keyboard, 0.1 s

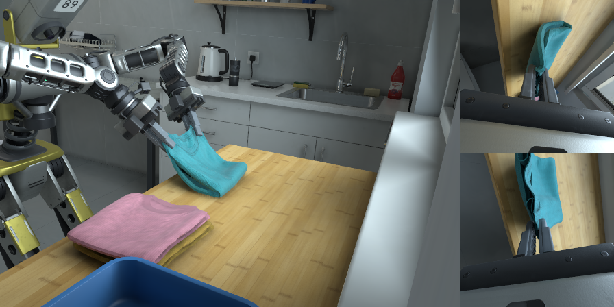R -134 289 917, 72 69 8, 68 -67 -31, 7. L -77 291 1041, 40 69 -60, 68 -66 -31, 8. Base. Camera 386, 2 31 95, 100 -6 0

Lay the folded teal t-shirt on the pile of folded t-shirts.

R> d2 r8 s1 i1 j1 x2 L> d3 r9 i1 j1 x3
